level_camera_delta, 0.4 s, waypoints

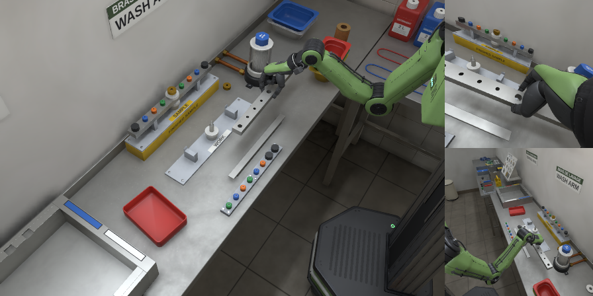R 178 1059 1087, -14 97 -20, -82 0 57, 17, tips 14 25 124, 15 69 125, 6 45 63, -10 42 56. Base. Camera 1183, 1 79 62, 100 -1 0

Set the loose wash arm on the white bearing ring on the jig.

R500499500500500500485t505538483i507460481m500500500r500500500 B500500502
